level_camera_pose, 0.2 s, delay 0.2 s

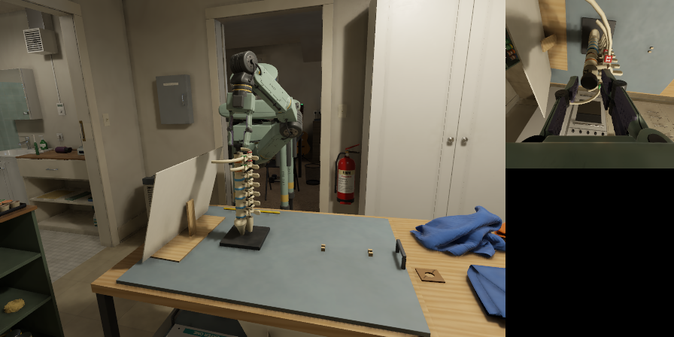R -51 136 935, -11 97 -19, 98 7 -20, 38. Base. Camera 1355, -1 24 97, 100 4 0
R487534484489597481598507480038 B500500500

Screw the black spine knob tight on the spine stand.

R487535484489598481575521563038
